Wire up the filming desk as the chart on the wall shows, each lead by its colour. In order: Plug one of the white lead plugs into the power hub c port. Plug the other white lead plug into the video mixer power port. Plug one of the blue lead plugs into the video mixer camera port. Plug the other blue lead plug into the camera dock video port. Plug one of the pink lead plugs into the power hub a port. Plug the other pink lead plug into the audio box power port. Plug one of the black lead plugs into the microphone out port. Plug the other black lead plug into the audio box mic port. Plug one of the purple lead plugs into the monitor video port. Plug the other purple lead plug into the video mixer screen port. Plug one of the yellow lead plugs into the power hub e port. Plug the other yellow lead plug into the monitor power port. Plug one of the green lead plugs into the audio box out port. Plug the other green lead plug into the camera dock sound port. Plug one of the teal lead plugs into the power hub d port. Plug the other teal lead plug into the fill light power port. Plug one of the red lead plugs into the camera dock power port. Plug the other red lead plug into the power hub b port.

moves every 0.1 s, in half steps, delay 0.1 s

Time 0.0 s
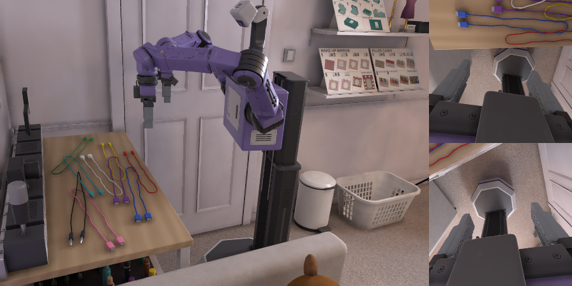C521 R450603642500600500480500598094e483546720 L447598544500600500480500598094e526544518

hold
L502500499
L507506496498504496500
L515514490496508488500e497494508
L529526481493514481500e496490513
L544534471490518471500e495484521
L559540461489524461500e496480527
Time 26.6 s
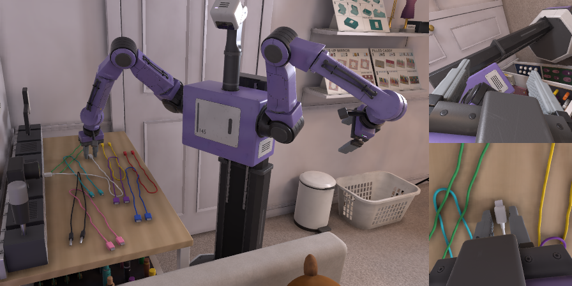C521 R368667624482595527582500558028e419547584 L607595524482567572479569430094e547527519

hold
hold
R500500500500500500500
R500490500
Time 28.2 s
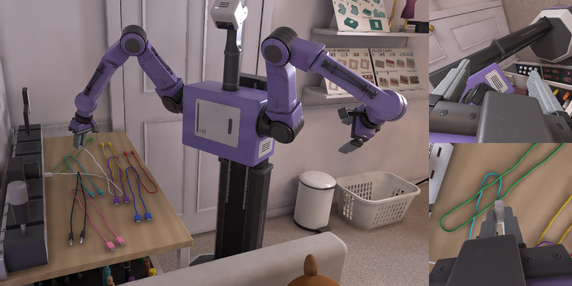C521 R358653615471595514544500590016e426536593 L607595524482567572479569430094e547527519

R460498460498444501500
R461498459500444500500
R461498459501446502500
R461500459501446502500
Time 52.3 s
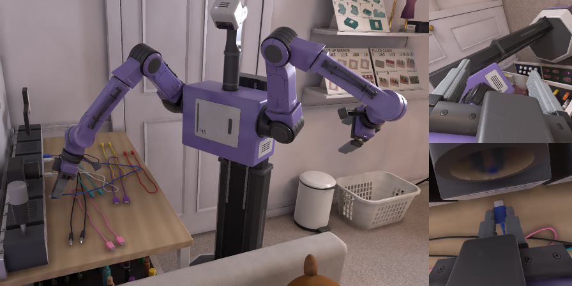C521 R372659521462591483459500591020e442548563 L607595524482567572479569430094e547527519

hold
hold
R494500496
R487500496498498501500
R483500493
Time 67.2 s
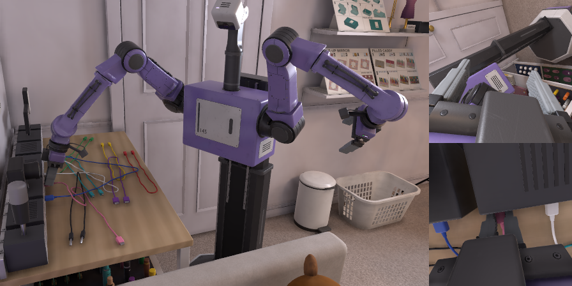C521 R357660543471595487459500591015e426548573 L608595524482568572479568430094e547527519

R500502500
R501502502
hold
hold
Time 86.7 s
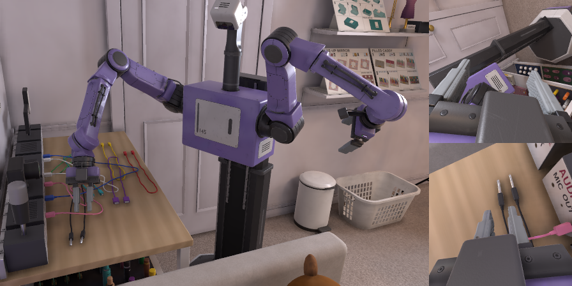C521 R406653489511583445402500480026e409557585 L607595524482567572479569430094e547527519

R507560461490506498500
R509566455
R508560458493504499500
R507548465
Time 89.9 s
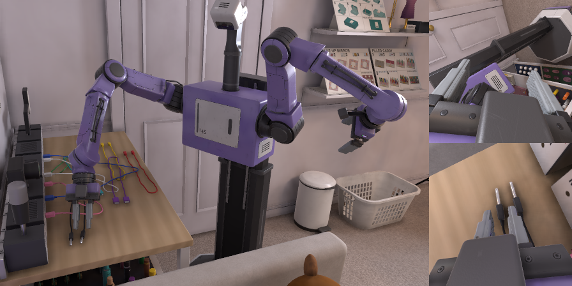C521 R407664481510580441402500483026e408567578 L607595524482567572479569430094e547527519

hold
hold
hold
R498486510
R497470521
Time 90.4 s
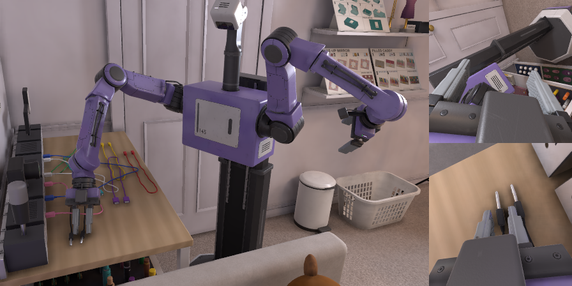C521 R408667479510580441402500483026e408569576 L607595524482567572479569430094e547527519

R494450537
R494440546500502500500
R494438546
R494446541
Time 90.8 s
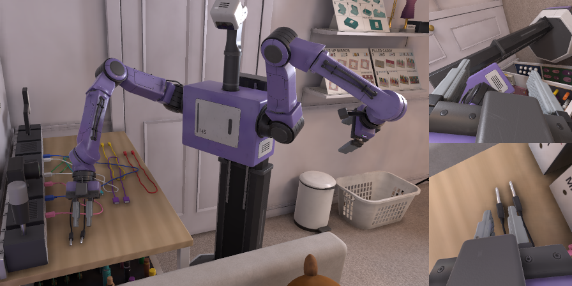C521 R407661483510580441401500483026e408564580 L607595524482567572479569430094e547527519

R497462529
R497480517500500500500
R499492507
hold
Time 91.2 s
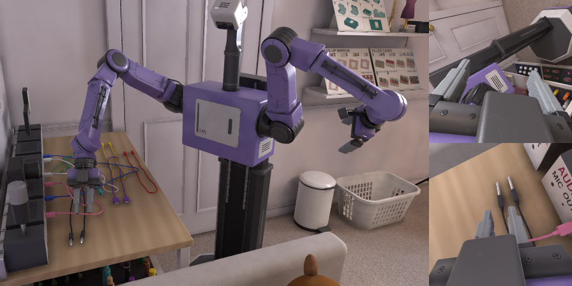C521 R406654488510580441401500484026e408558586 L607595524482567572479569430094e547527519

hold
R504518485504500500500
R506536472507498501500
R511556459510498502500
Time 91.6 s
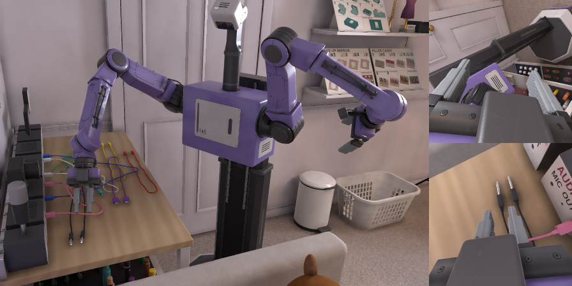C521 R406655488510580441401500484026e408558586 L607595524482567572479569430094e547527519

R511562454510498502500
R509558460
R509546469
R504530482
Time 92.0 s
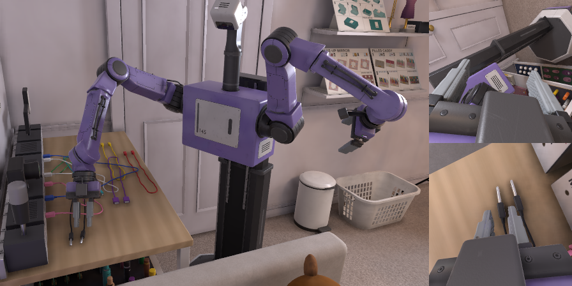C521 R408663482510583446402500482026e410564577 L607595524482567572479569430094e547527519

R502516490
hold
hold
hold
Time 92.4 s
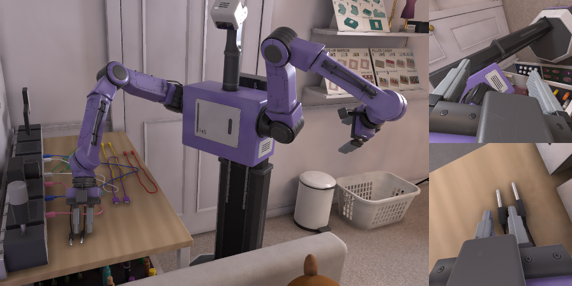C521 R408666480510583446402500483026e411567574 L607595524482567572479569430094e547527519

hold
R500500500500500500474
hold
hold
hold
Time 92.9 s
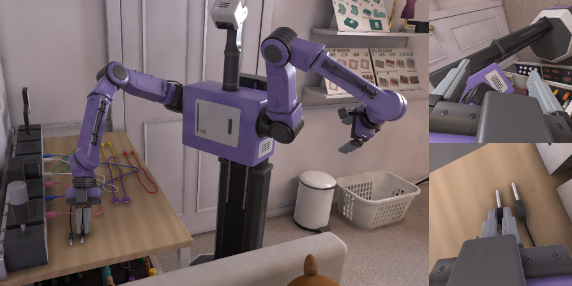C521 R408666480510583446402500483011e411567574 L607595524482567572479569430094e547527519

hold
Re488510508
Re479516517
Re471526523
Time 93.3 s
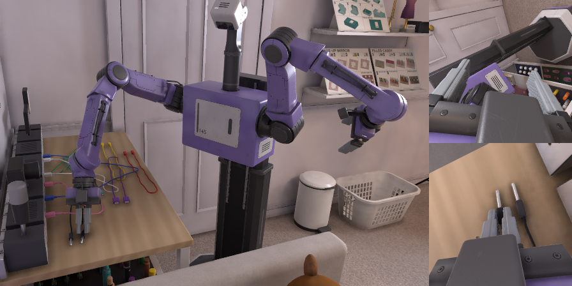C521 R408666480510583446402500482011e411567574 L607595524482567572479569430094e547527519

Re467532528
Re464538531
Re463546532
Re462552535
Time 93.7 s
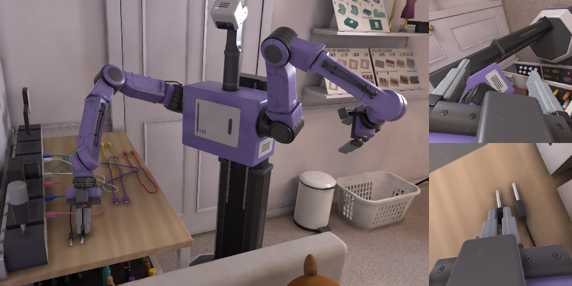C521 R408666480510583446402500482011e406571577 L607595524482567572479569430094e547527519

Re463560537
R498500501e463568539
Re467574537
R498488501
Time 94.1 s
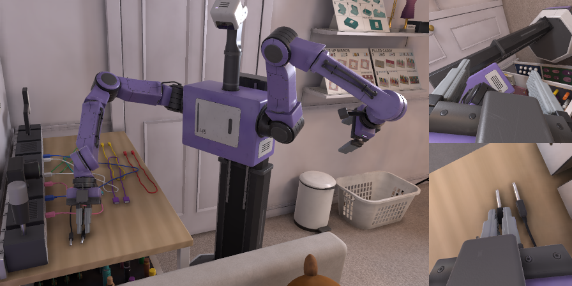C521 R408666480510583446402500482011e401579583 L607595524482567572479569430094e547527519

R496470500
R496450497500508500500
R497436495500516500500
R498436492499530498500
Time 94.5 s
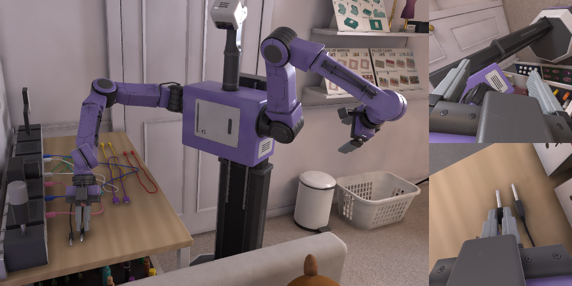C521 R408663480509583445401500483011e398584587 L607595524482567572479569430094e547527519

R498446487499540498500
R496460484500548500500e529438477
R499468480500550500500
R497474477498552501500
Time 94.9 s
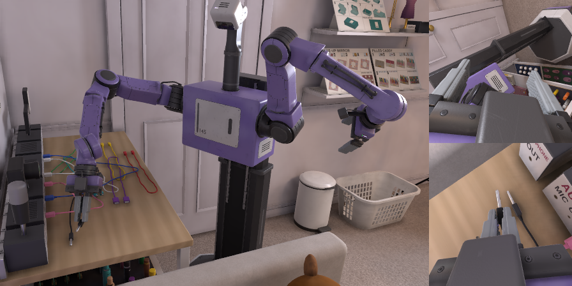C521 R408655478500583444400501500011e400575585 L607595524482567572479569430094e547527519

R498478474498554501500
R499482471498554501500
R498486470498554501500
R500490469498554501500e554478443
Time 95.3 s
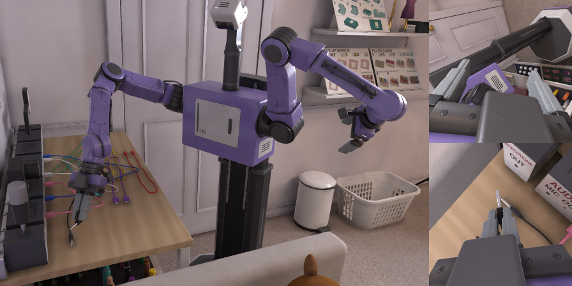C521 R407652475485583446404500527011e407568579 L607595524482567572479569430094e547527519

R500496469498554501500
R500498469498554501500
R500500469498554501500
R501502470498554501500
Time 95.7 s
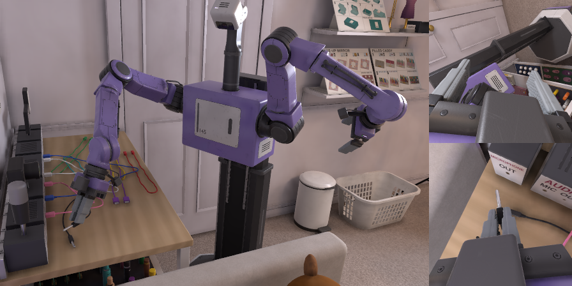C521 R407650470471583452415500552011e415565570 L607595524482567572479569430094e547527519

R499504471498552501500
R497508472498552501500
R496512475498552501500e553538444
R495518476499552503500e552550447
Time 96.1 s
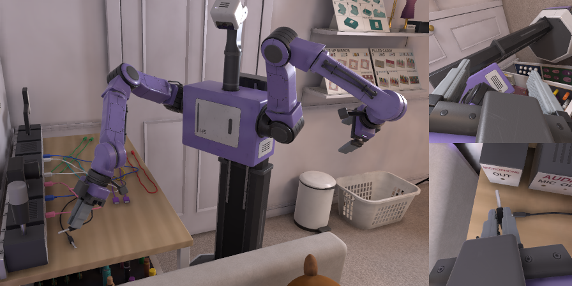C521 R407651466458582461432500573011e424567561 L607595524482567572479569430094e547527519

R491526478499552503500
R488534481499540503500
R484540486498526501500
R487534491
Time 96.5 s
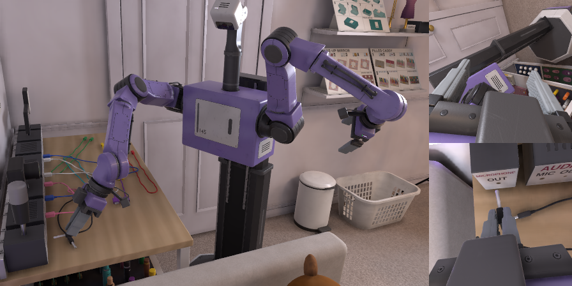C521 R406654462449582473454500589011e432575553 L607595524482567572479569430094e547527519

R491522496
R495510498500502500500
hold
R500502500
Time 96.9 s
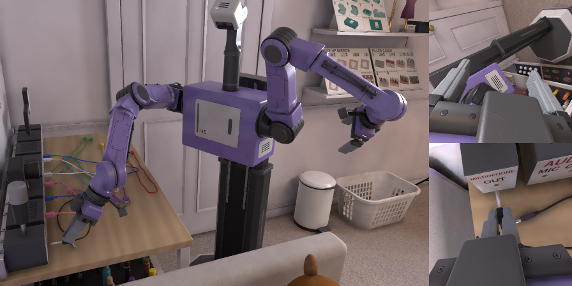C521 R404659461448582476459501591011e433580551 L607595524482567572479569430094e547527519

hold
hold
R495500498501500497500
R488502495503500492500
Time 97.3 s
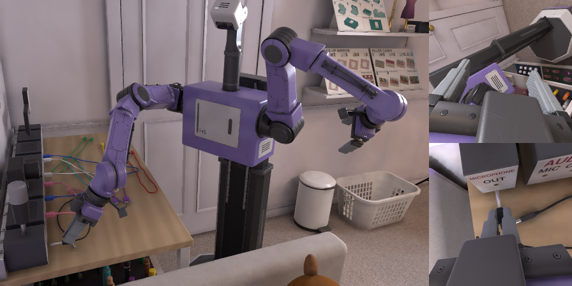C521 R404659461447582476459500591011e433580551 L607595524482567572479569430094e547527519

R485502492504500491500
R482502491
R482502491
R480500492
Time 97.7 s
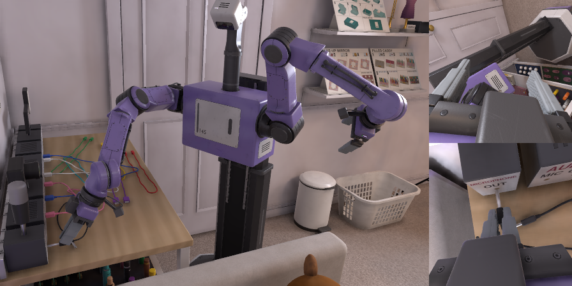C521 R402659460451584478459500591011e433583551 L607595524482567572479569430094e547527519

R484500495
hold
R494502496
hold
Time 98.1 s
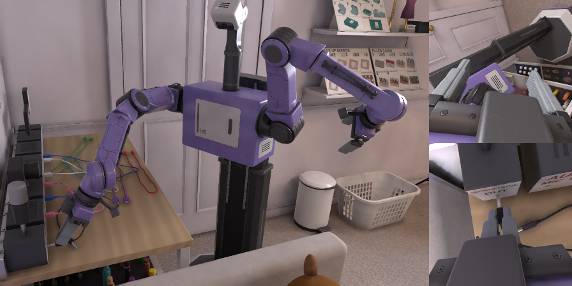C521 R400659459451584478459500591011e433585550 L607595524482567572479569430094e547527519

hold
hold
R490500494
R479500490
R470500486
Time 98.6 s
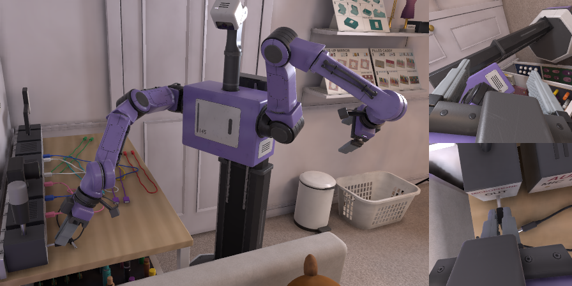C521 R399659459451584478459500591011e433586550 L607595524482567572479569430094e547527519

R468500485
R474500488
hold
hold
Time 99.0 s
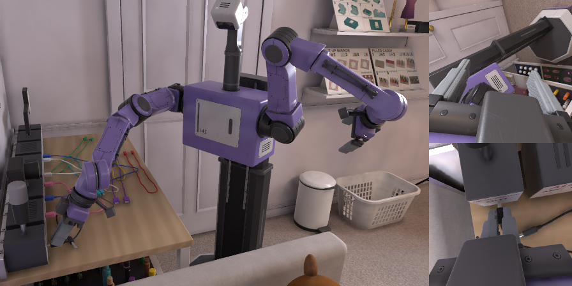C521 R397659458452585479459500591011e434590549 L607595525482568572479568430094e547527519

hold
hold
hold
R485502492
R479504490
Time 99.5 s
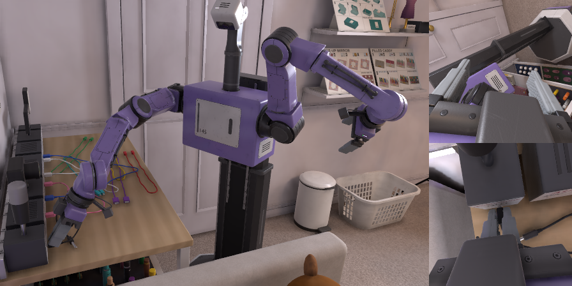C521 R396659457451585478459500591011e435591549 L607595524482568572479568430094e547527519

R476506488
R474508488
hold
R477508489
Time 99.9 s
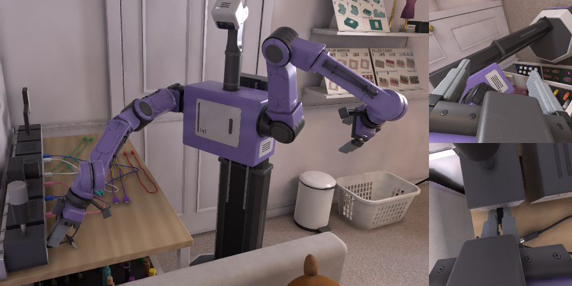C521 R395659457451585479459499591011e436594548 L608595525482568571479568430094e547527519

R487504493
R496502497
R500502500
hold
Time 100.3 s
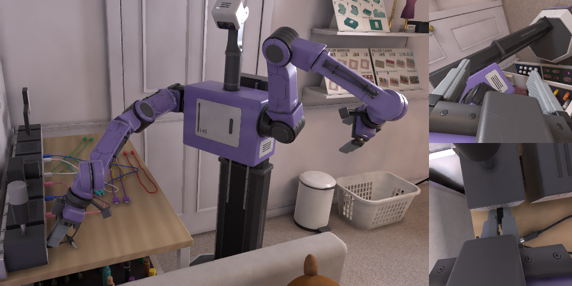C521 R395659457452585479459499591011e436594548 L608595525482568572479568430094e547527519

hold
hold
hold
hold
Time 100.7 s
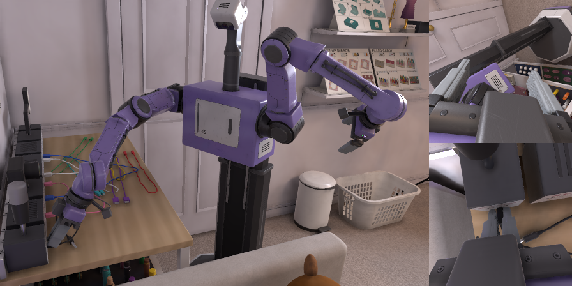C521 R395659457451584478459500591011e435591549 L607595524482567572479569430094e547527519

R497500499498500501522
hold
hold
R500500500500500500500
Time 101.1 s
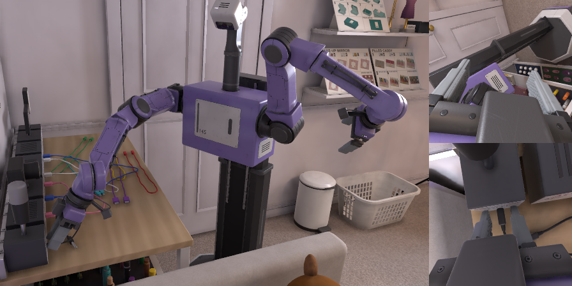C521 R395659457451584477459500591033e434591549 L607595524482567572479569430094e547527519

R503498501
R509486504
R517472507
R522460513502492499500
R525454519501482497500e462426531
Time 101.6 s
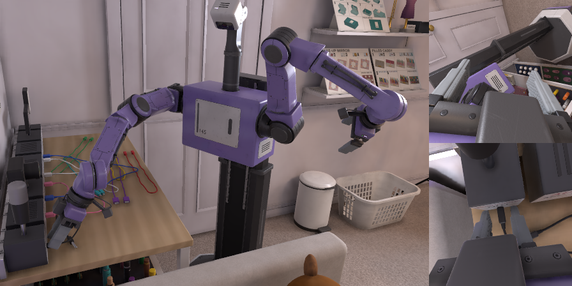C521 R396658457451584478459500591033e434589549 L607595524482567572479569430094e547527519

R523460520503466496500e450430539
R517470516502456495500
R512480514504450494500
R507488514504448494500
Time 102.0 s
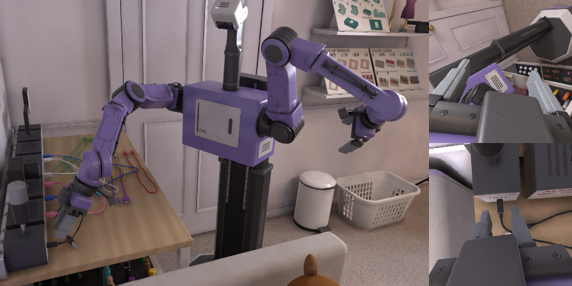C521 R399652460455585472447500585033e428578554 L607595524482567572479569430094e547527519

R505490515505446493500
R504494516506446495500
R504494516506446495500
R502498517506446495500
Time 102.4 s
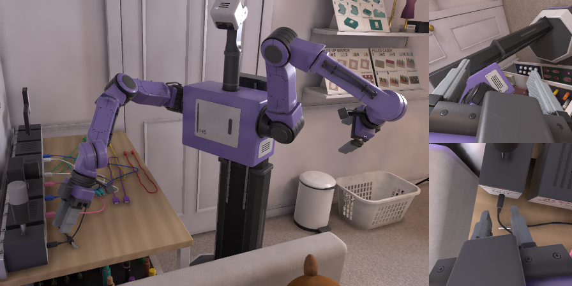C521 R400650462467587464426500568033e420574561 L607595524482567572479569430094e547527519

R502500517506446495500e451516540
R498502519507446496500e453524540
R498500519505446497500
R498502519506446499500
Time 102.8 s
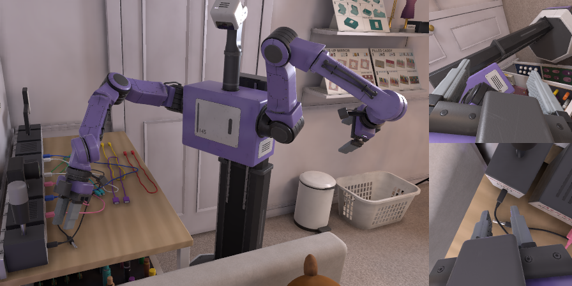C521 R400650464480589459411500545033e413576567 L607595524482567572479569430094e547527519

R499502521506446499500
R499502521508446498500
R499502521508446498500
R497502521508446498500
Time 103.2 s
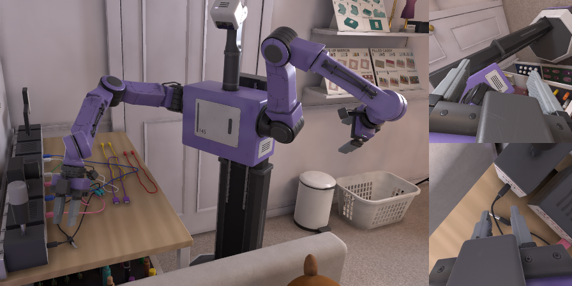C521 R400650467492590458402500518033e408579571 L607595524482567572479569430094e547527519

R497502521506446499500
R497502521507444501500
R497504521507444501500e491530509
R497504521507444501500e495530503
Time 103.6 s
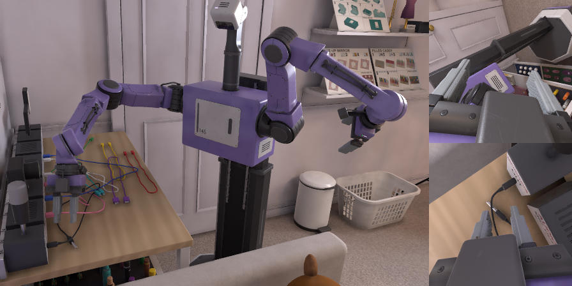C521 R400651470504592461400500491033e406583574 L607595524482567572479569430094e547527519

R498506523507446501500e496528497
R497504524508446503500e500524500
R496506527506448504500
R494506528506452504500
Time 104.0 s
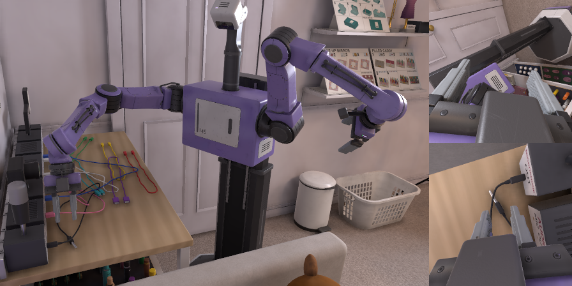C521 R400651473513593467407500463033e405587574 L607595524482567572479569430094e547527519

R496506522504464503500
hold
hold
R499502503
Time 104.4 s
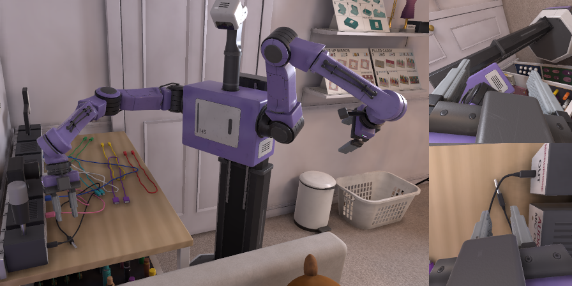C521 R399652477518594473417500444033e405589574 L607595524482567572479569430094e547527519

hold
hold
R508522498502494499510
R515544495502486499500
R521566489503482501500
